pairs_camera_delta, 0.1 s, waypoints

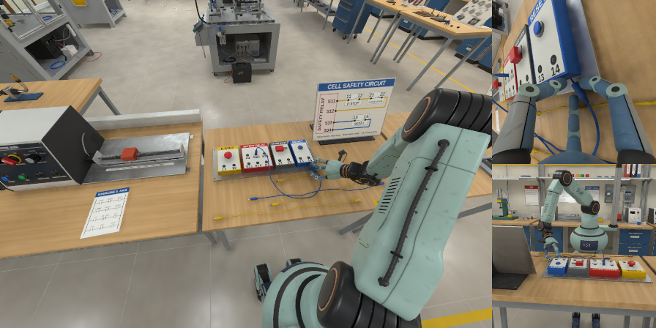R 345 20 832, -49 -6 87, 45 84 31, 25, tips 0 -21 147, 18 8 146, -18 10 147. Base. Camera 715, 0 -58 -81

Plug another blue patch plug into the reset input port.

position x=+0 y=+0 z=+0 rotation rx=-0.1 ry=-0.1 rz=+0.0 grip=-1 thumb thumb_x=+0 thumb_y=+2 thumb_z=+0 index index_x=-1 index_y=+2 index_z=+0 middle middle_x=+3 middle_y=-1 middle_z=-1 | base forward=+0 left=+0 turn_left=+0.0
